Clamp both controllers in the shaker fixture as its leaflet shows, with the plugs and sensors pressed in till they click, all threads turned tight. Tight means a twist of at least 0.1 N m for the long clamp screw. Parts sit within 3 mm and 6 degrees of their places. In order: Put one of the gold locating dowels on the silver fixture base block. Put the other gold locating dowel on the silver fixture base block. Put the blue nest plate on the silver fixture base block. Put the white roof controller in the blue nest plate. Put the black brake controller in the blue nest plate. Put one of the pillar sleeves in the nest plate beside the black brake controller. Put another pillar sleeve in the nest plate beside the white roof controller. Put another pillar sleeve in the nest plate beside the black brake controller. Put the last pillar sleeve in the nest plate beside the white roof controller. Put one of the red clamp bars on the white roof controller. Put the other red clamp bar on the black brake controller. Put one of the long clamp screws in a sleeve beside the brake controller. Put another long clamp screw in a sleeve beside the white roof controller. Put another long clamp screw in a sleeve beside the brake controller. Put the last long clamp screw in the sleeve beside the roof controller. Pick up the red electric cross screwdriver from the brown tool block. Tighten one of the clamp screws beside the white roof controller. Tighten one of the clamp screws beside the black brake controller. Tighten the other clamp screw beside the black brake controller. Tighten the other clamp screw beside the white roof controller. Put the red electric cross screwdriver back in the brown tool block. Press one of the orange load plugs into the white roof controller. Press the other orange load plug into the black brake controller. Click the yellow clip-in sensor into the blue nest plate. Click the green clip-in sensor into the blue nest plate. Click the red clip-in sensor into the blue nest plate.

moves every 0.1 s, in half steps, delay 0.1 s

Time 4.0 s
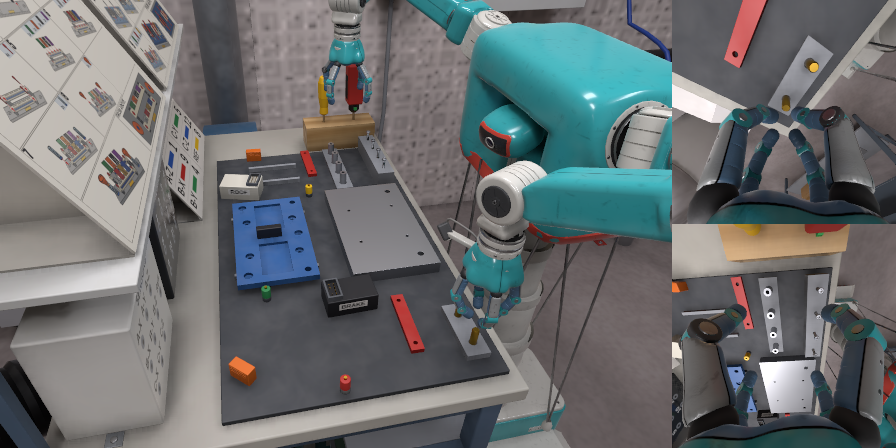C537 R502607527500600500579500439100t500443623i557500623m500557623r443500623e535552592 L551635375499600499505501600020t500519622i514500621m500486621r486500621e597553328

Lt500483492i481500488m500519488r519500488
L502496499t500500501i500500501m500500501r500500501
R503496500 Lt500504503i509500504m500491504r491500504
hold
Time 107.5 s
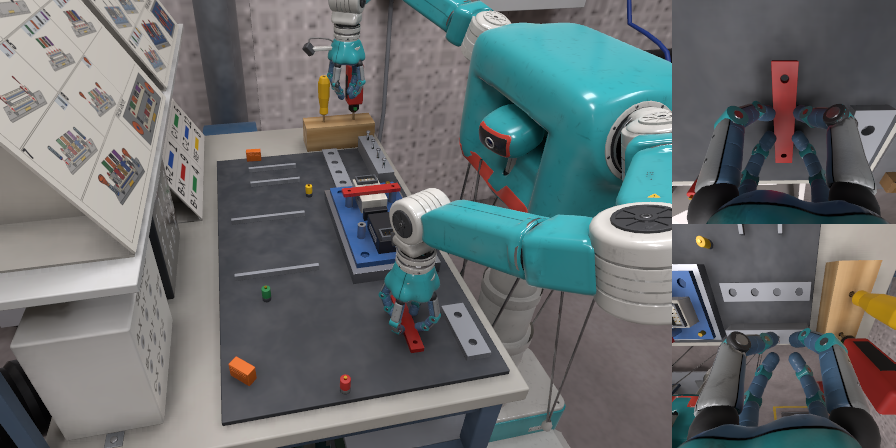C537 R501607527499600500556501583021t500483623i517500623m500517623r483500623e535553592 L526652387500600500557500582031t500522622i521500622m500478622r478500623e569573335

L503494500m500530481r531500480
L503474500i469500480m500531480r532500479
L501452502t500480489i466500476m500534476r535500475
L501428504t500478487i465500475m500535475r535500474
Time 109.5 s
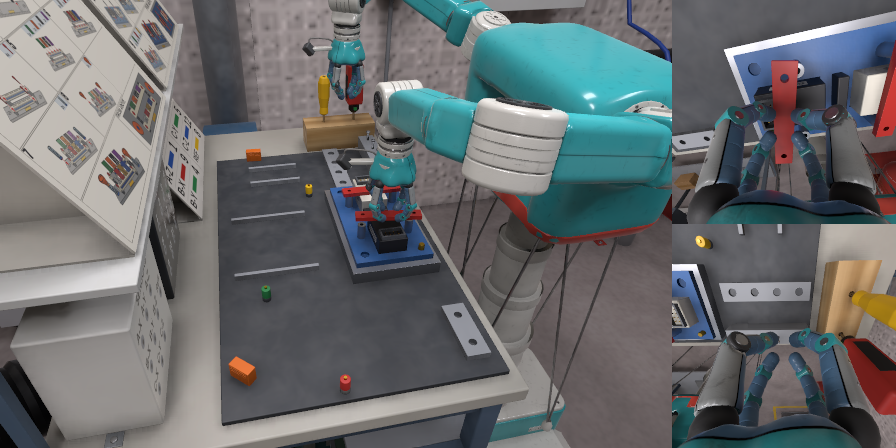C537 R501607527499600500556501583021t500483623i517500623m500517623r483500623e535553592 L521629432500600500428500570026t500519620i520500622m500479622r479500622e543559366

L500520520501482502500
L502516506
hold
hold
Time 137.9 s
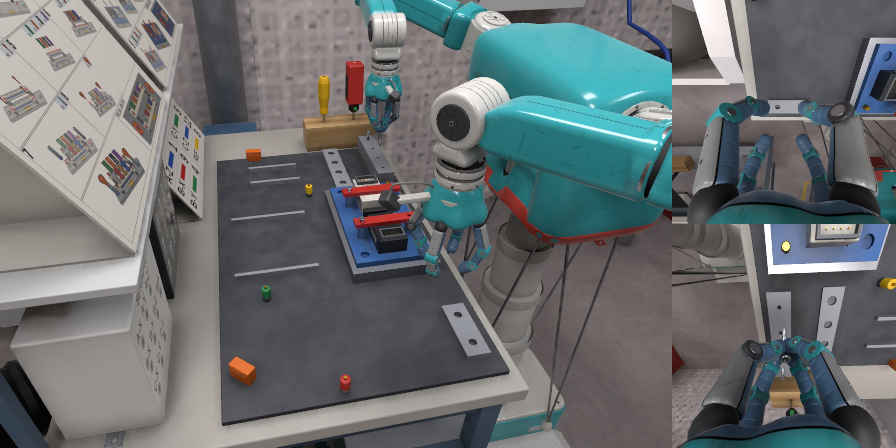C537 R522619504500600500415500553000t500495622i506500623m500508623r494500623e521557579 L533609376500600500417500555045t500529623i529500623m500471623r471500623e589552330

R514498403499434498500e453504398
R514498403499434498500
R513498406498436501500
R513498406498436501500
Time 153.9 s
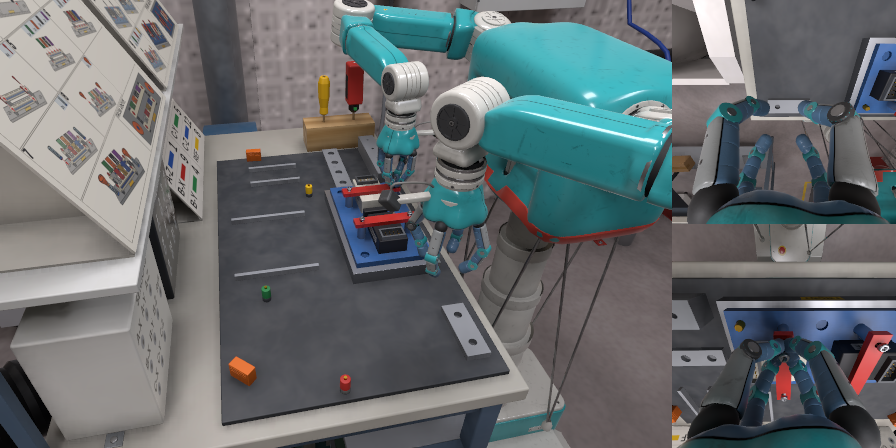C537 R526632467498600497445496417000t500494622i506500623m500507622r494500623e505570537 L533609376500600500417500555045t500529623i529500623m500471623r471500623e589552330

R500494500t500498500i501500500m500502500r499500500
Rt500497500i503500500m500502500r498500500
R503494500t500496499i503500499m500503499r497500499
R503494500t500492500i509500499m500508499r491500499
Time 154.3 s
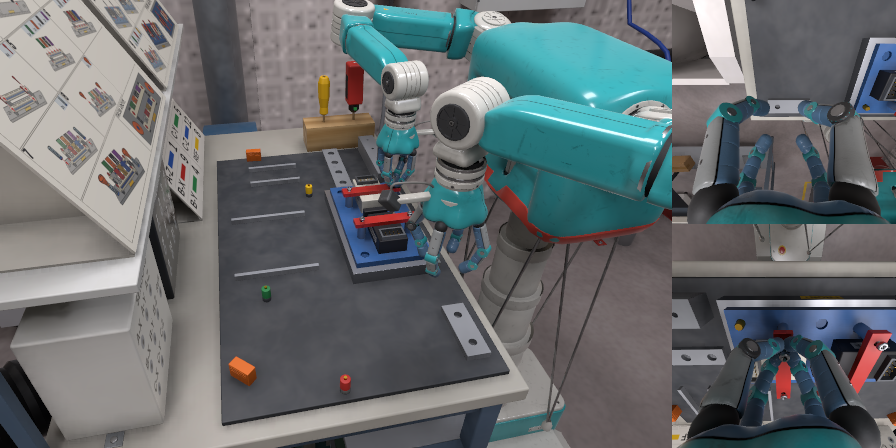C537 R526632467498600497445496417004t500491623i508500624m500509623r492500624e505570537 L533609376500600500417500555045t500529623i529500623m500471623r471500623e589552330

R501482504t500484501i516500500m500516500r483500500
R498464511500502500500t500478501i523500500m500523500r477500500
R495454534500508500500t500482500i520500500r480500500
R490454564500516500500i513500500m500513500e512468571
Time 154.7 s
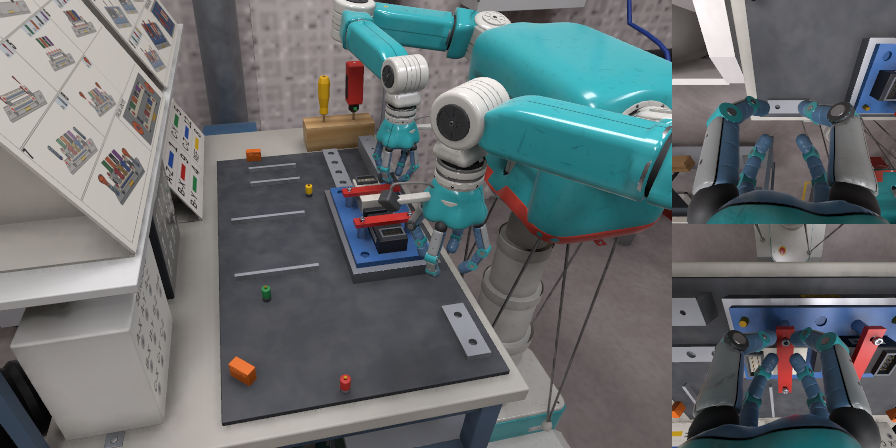C537 R526629468498600497445496417025t500480623i518500623m500518623r482500623e505568539 L533609376500600500417500555045t500529623i529500623m500471623r471500623e589552330

R486456587500522500500e521466593
R484458593502522499500
R483458592502522499500
R483458592502522499500
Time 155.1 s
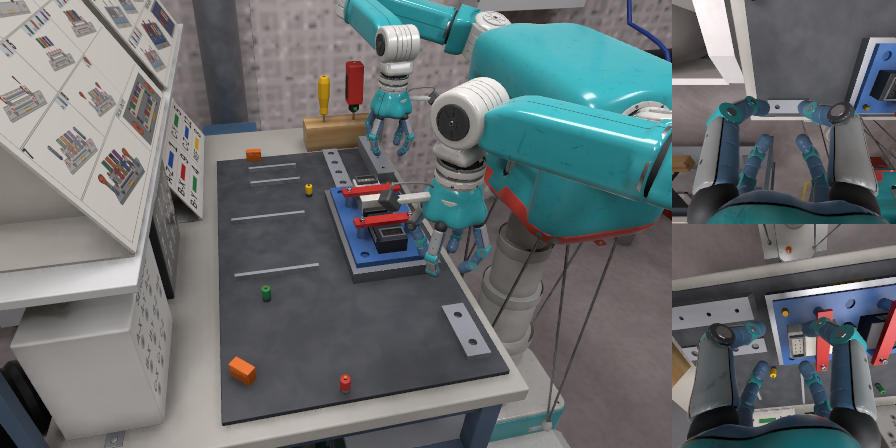C537 R523619485498600497433496426055t500466623i534500623m500534623r466500623e510561558 L533609376500600500417500555045t500529623i529500623m500471623r471500623e589552330

R483458592502522499500
R483458592502522499500
R483458592502522499500e570478585
R483458592502522499500
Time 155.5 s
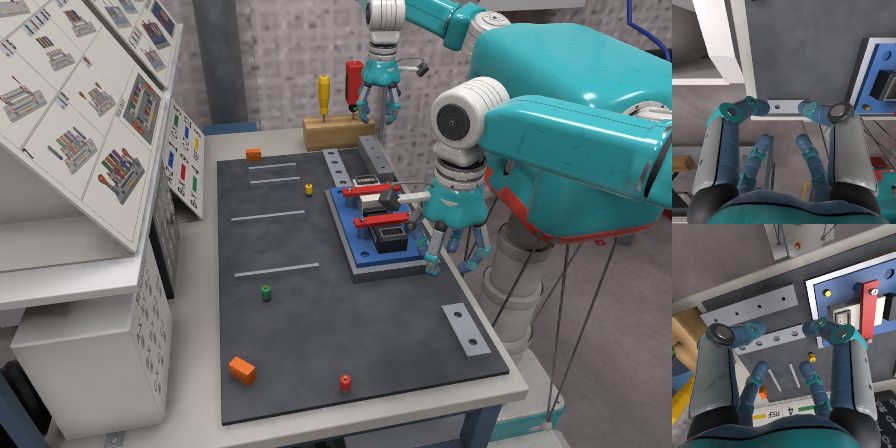C537 R518610506498600498421497439056t500466623i534500623m500535623r465500623e521557580 L533609376500600500417500555045t500529623i529500623m500471623r471500623e589552330

R484458591502522499500
R484458591502522499500
R483458592502522499500
R483458592502522499500
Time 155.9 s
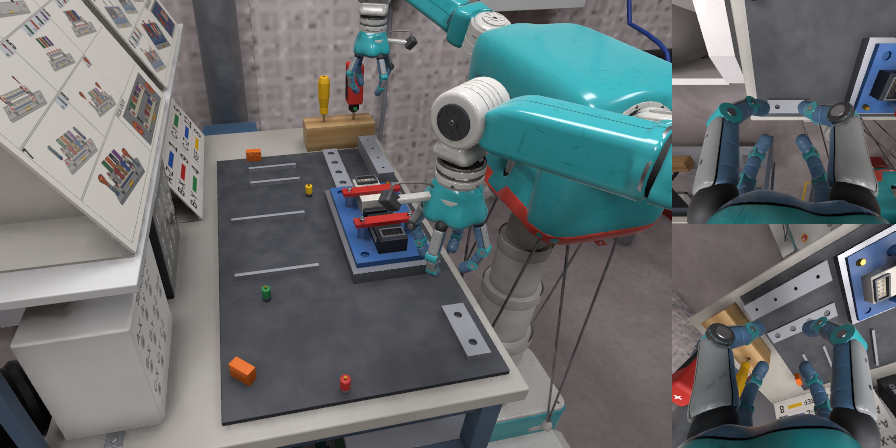C537 R515602524498600499413498451056t500466623i534500623m500535623r465500623e538554596 L533609376500600500417500555045t500529623i529500623m500471623r471500623e589552330

R483458592502522499500
R484458593502522499500
R483458592500522500500
R483462589500522500500
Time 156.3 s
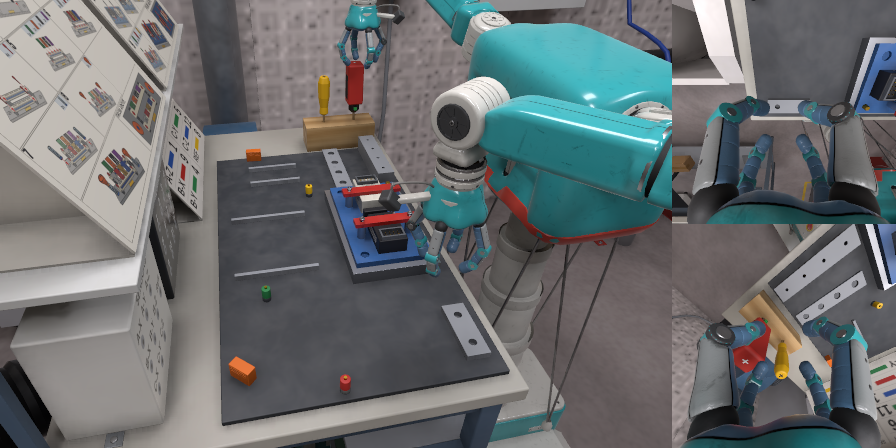C537 R510592547500600499405499469056t500466623i534500623m500535623r465500623e554553604 L533609376500600500417500555045t500529623i529500623m500471623r471500623e589552330

R488484568502518499500
R495518534
R500528510
hold
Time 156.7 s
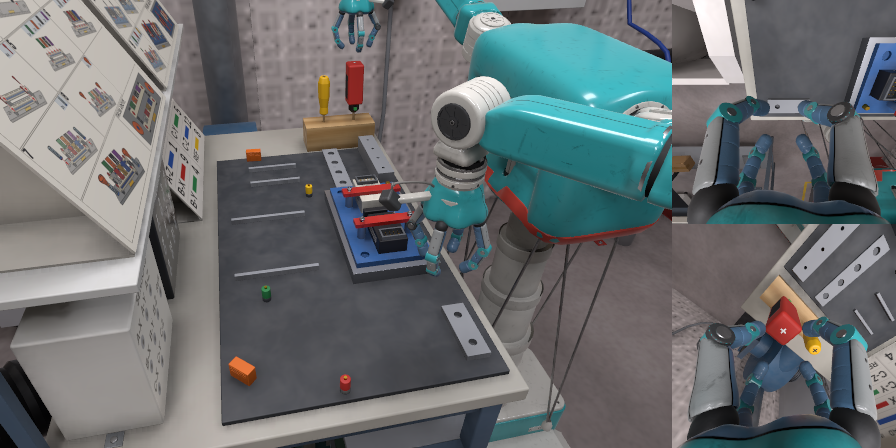C537 R508588561500600499402500480056t500466623i534500623m500535623r465500623e562553607 L533609376500600500417500555045t500529623i529500623m500471623r471500623e589552330

R502502499
hold
hold
R502516499
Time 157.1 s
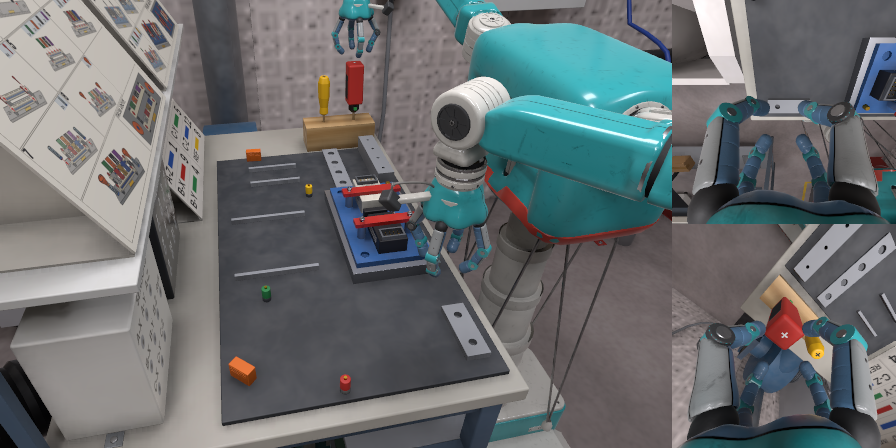C537 R508592561500600499402500480056t500466623i534500623m500535623r465500623e562553607 L533609376500600500417500555045t500529623i529500623m500471623r471500623e589552330

R502534499
R503538500
R503536500
R503536500
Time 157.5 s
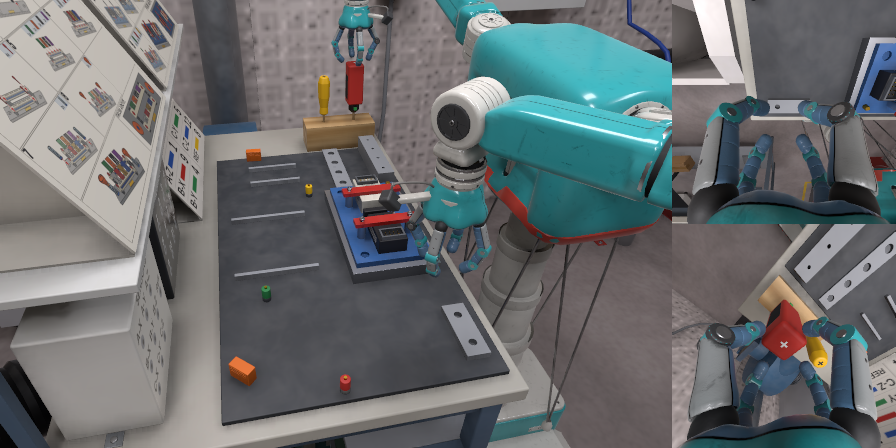C537 R508598561500600500402500480056t500466623i534500623m500535623r465500623e563554608 L533609376500600500417500555045t500529623i529500623m500471623r471500623e589552330

R500536500
R500536500
R502534499
R503534500
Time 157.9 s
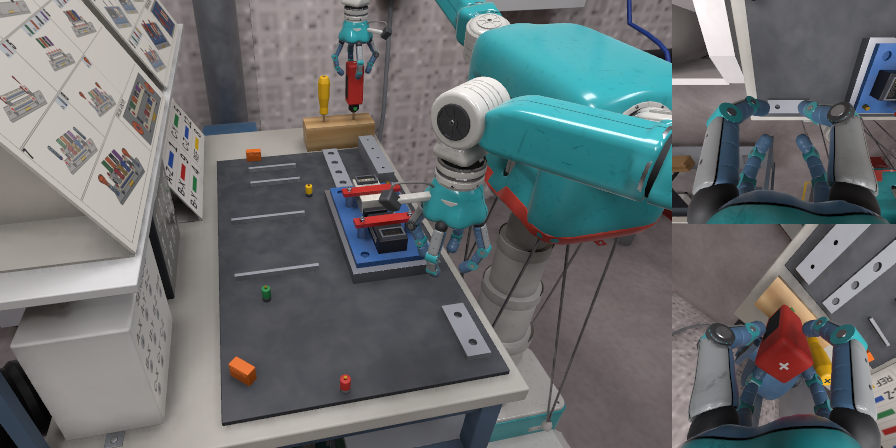C537 R508606561500600500402500480056t500466623i534500623m500535623r465500623e563555608 L533609376500600500417500555045t500529623i529500623m500471623r471500623e589552330

R503530500
R501516502
hold
R502498499
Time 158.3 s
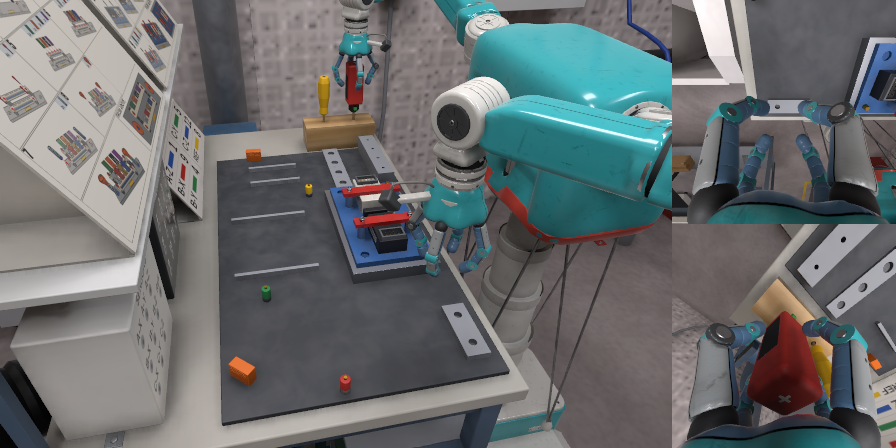C537 R508613561500600500402500480056t500466623i534500623m500535623r465500623e563555608 L533609376500600500417500555045t500529623i529500623m500471623r471500623e589552330

hold
Rt500504500i496500500m500496500r504500500
Rt500511500i489500500m500489500r512500500
Rt500509498i487500497m500487497r514500497
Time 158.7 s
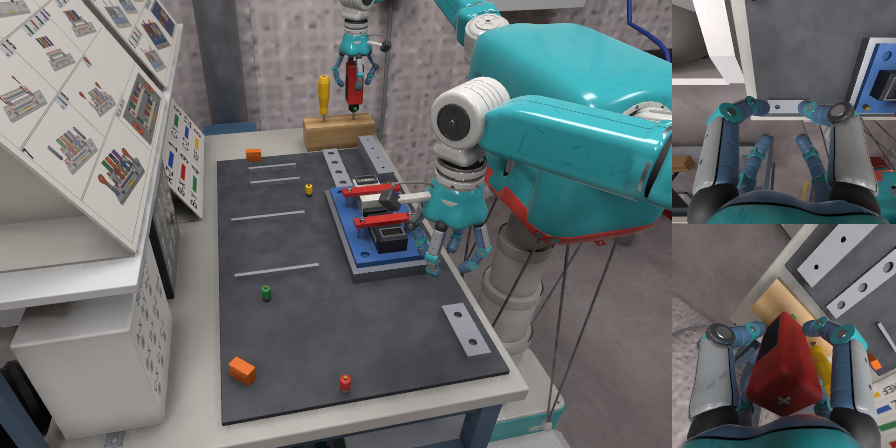C537 R508613561500600500402500480055t500466623i534500623m500534623r466500623e563555608 L533609376500600500417500555045t500529623i529500623m500471623r471500623e589552330

Rt500501500i498500500m500498500r502500500
Rt500502499i497500499m500497499r503500499
Rt500517494i477500490m500478491r523500490
Rt500530484i461500474m500461475r540500474
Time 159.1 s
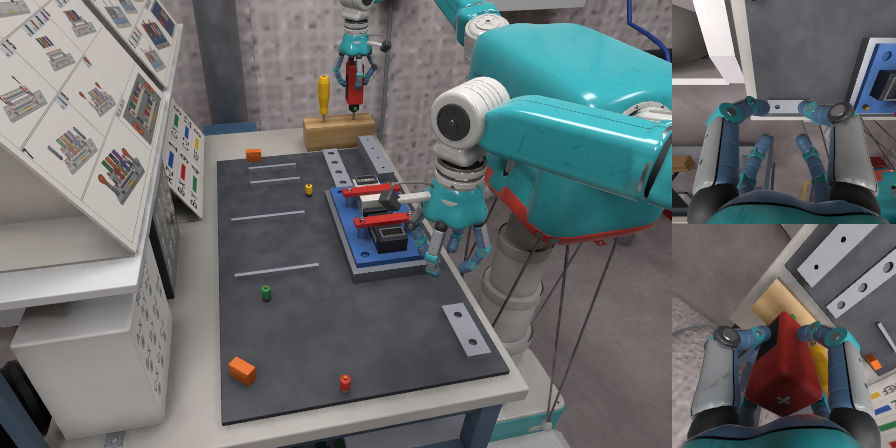C537 R508613561500600500402500480040t500473622i526500622m500527622r473500623e563555608 L533609376500600500417500555045t500529623i529500623m500471623r471500623e589552330

Rt500533478i456500464m500456465r544500464
R501492502i457500465
R500472500r543500465
R500446500
R500422500
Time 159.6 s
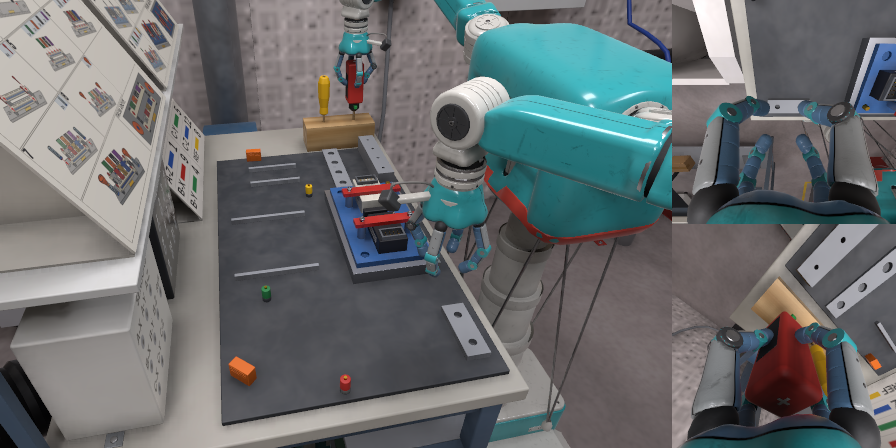C537 R508611561500600499402500480035t500476622i524500622m500525622r476500622e563555608 L533609376500600500417500555045t500529623i529500623m500471623r471500623e589552330

R502404499
R504402485
R506412468
R511440440e457486482
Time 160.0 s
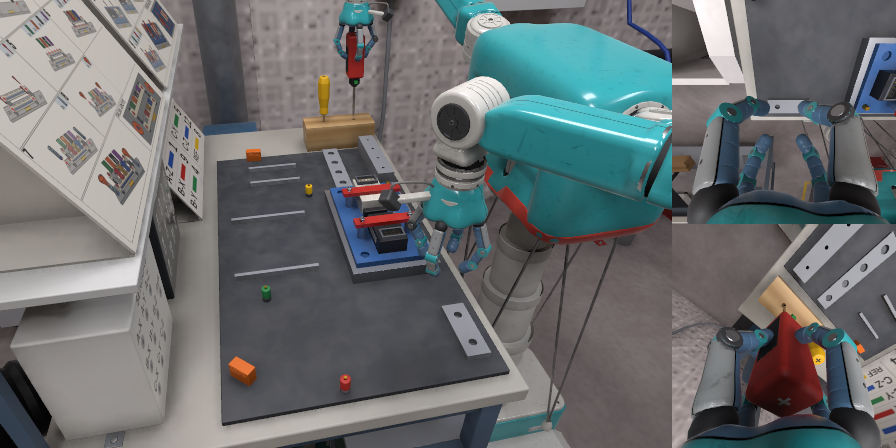C537 R508592560500600499402500480035t500476622i524500622m500525622r476500622e562554607 L533609376500600500417500555045t500529623i529500623m500471623r471500623e589552330

R517472415
R521490403
R520498401
R520498401
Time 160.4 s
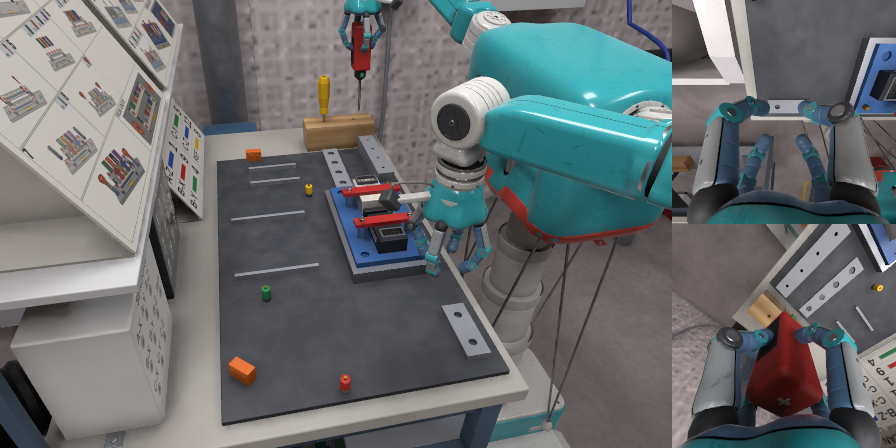C537 R511585543500600500402500480035t500476622i524500622m500525622r476500622e550551602 L533609376500600500417500555045t500529623i529500623m500471623r471500623e589552330

R520498401e431486446
R520498401e434480437
R521498403500500500500e437480430
R521498403e439482423
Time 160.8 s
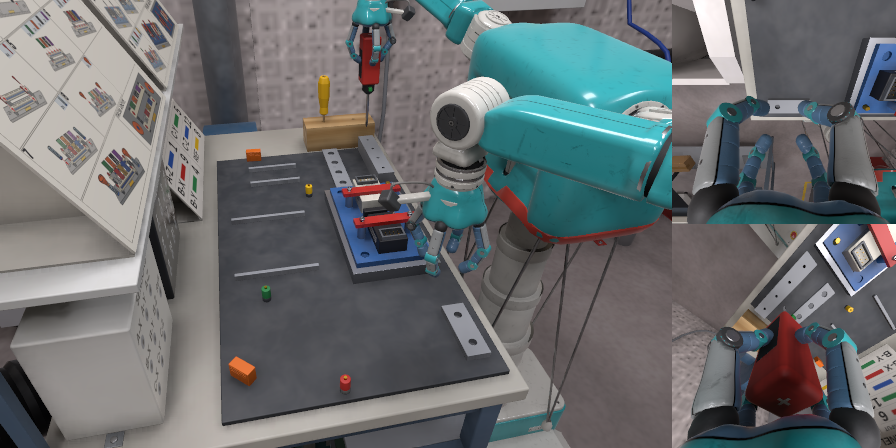C537 R515585524500600500402500480035t500476622i524500622m500525622r476500622e534548589 L533609376500600500417500555045t500529623i529500623m500471623r471500623e589552330

R521498403e444484417
R522498402e450484411
R522498402e457484407
R521498403e466484406
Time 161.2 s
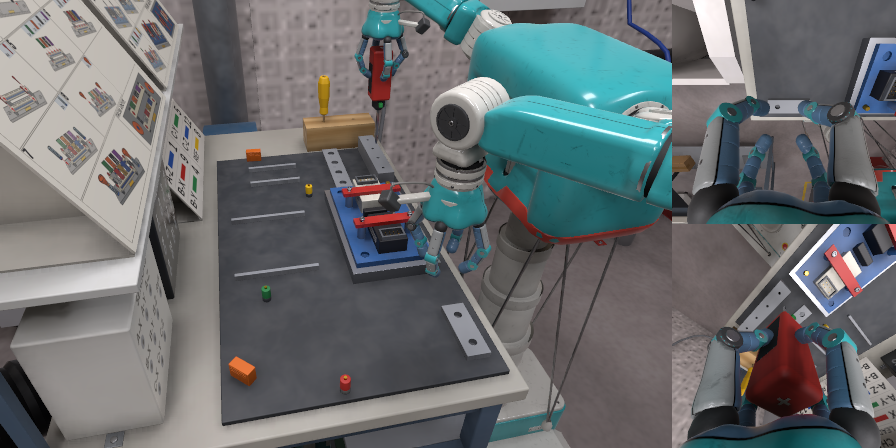C537 R520586499500600500402500480035t500476622i524500622m500525622r476500622e521544571 L533609376500600500417500555045t500529623i529500623m500471623r471500623e589552330

R519498404e472486404
R520498406e480488405
R520498411e488490412
R514502435500500500500e493496433
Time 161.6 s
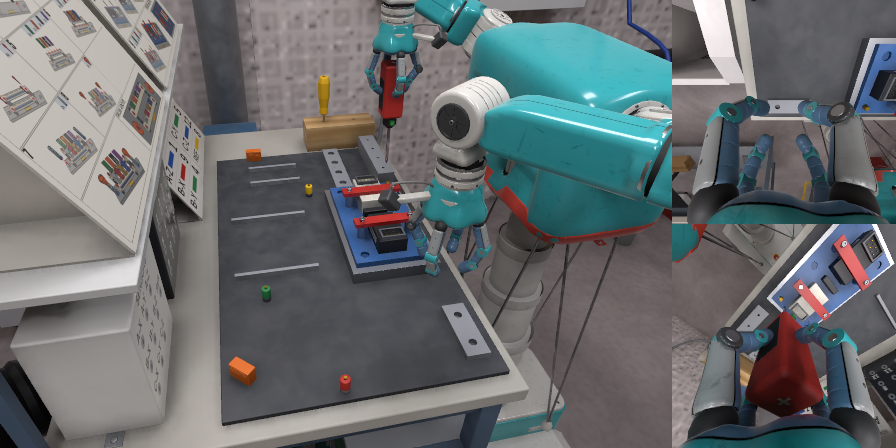C537 R523586480500600500402500480035t500476622i524500622m500525622r476500622e515541549 L533609376500600500417500555045t500529623i529500623m500471623r471500623e589552330

R511506460e497500458
R507504482e499500481
R502498496
hold
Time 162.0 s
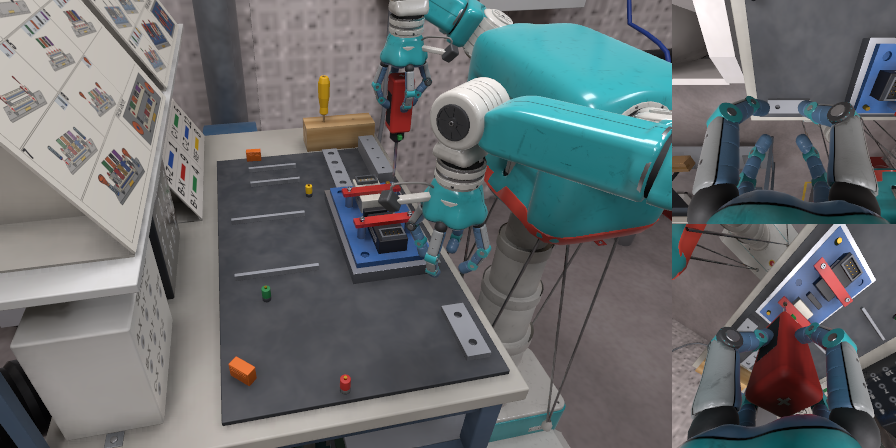C537 R526588467501600501402501480035t500476622i524500622m500525622r476500622e514540539 L533609376500600500417500555045t500529623i529500623m500471623r471500623e589552330

R501496502
hold
R503504500
R504510502498500501500
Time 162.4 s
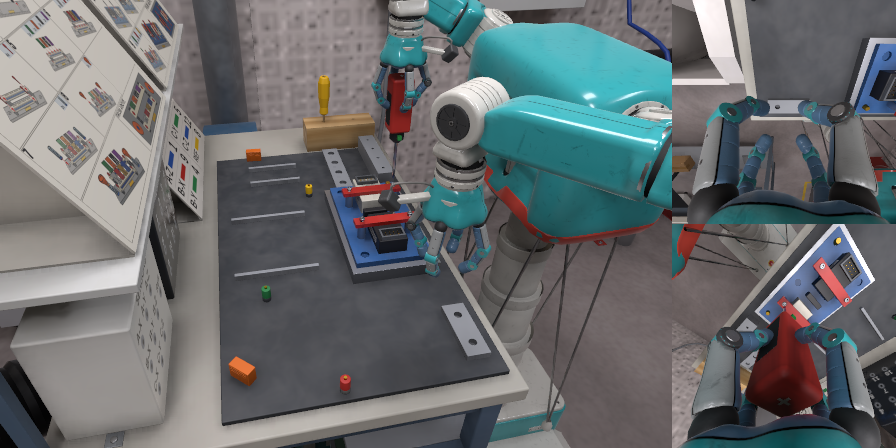C537 R526589467500600500402500480035t500476622i524500622m500525622r476500622e514540539 L533609376500600500417500555045t500529623i529500623m500471623r471500623e589552330

R504510502
R503508500
R502510499
R503510500
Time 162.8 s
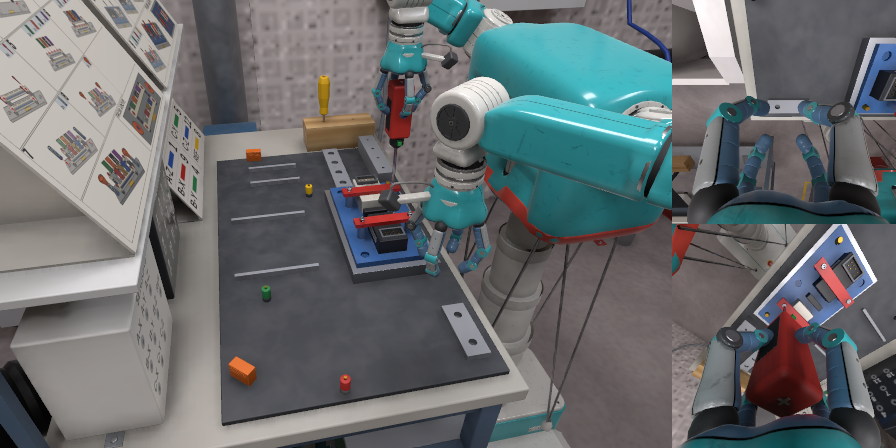C537 R526592467500600500402500480035t500476622i524500622m500525622r476500622e513542539 L533609376500600500417500555045t500529623i529500623m500471623r471500623e589552330

R503514500
R501520502
R501520502t500531479i458501466r543501466
R500520503
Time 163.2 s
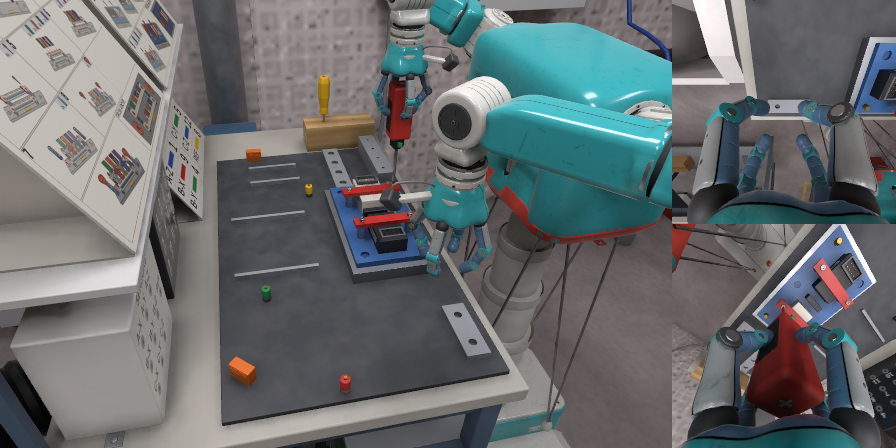C537 R526592467499600499402499480035t500477621i524500621m500525621r476500621e513542539 L533609376500600500417500555045t500529623i529500623m500471623r471500623e589552330

hold
R500520503
hold
R500520503
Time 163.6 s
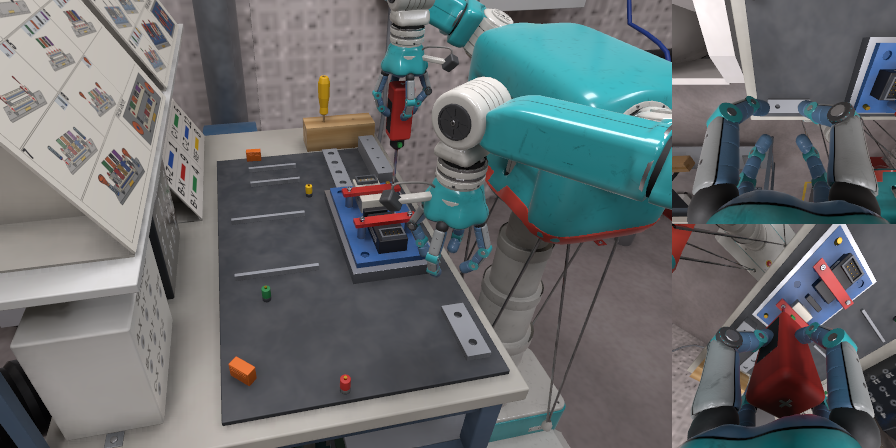C537 R526592467499600499402499480035t500477621i524500621m500525621r476500621e513543539 L533609376500600500417500555045t500529623i529500623m500471623r471500623e589552330

hold
hold
R500520503
hold
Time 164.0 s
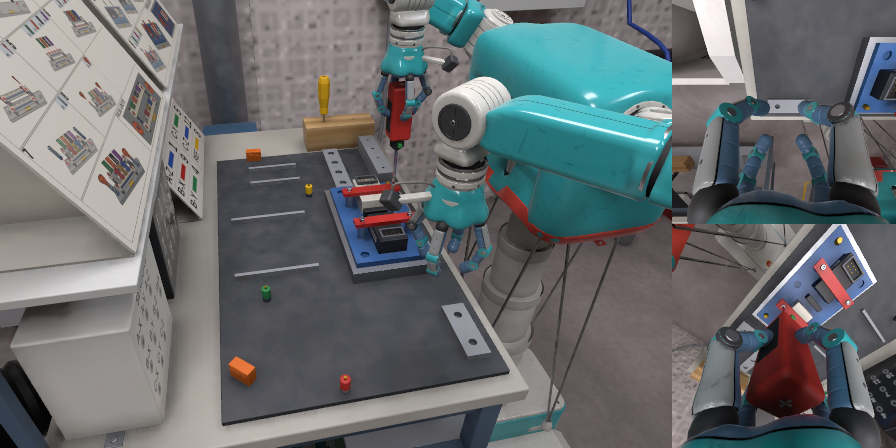C537 R526593467500600499402499480035t500477621i524500621m500525621r476500621e513543539 L533609376500600500417500555045t500529623i529500623m500471623r471500623e589552330

hold
R501520502
hold
hold
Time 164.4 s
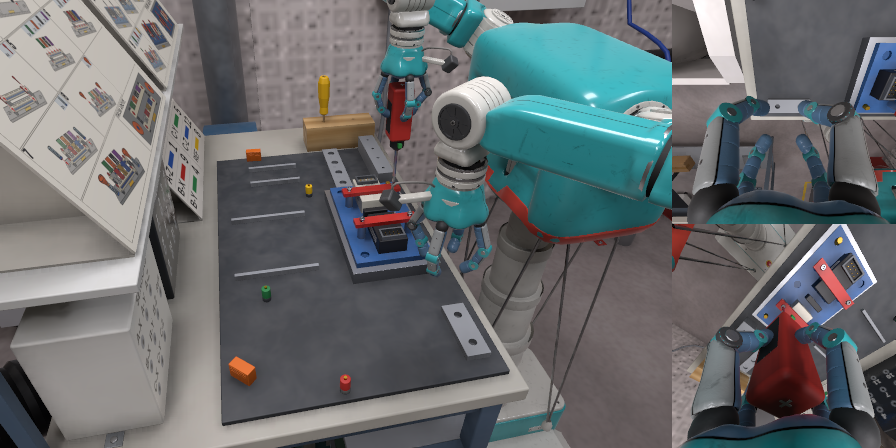C537 R526593467500600499402499480035t500477621i524500621m500525621r476500621e513543539 L533609376500600500417500555045t500529623i529500623m500471623r471500623e589552330

R501520504
hold
R500520503
hold
